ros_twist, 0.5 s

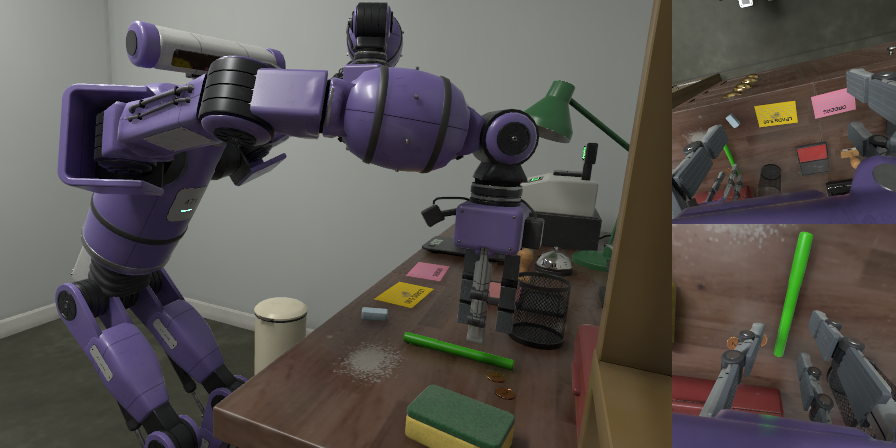R 770 -167 62, 0 0 -100, 4 100 0, 47. L 480 91 275, 0 0 -100, 0 100 0, 128. Camera 838 -784 306, -42 88 -20, 90 44 4

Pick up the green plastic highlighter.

right_twist: {linear: {x: 0.007, y: 0.002, z: -0.065}, angular: {x: 0.00, y: 0.00, z: 0.00}}
right_gripper: {position: 0.036}
left_twist: {linear: {x: 0.000, y: 0.000, z: 0.000}, angular: {x: 0.00, y: 0.00, z: 0.00}}
left_gripper: {position: 0.128}
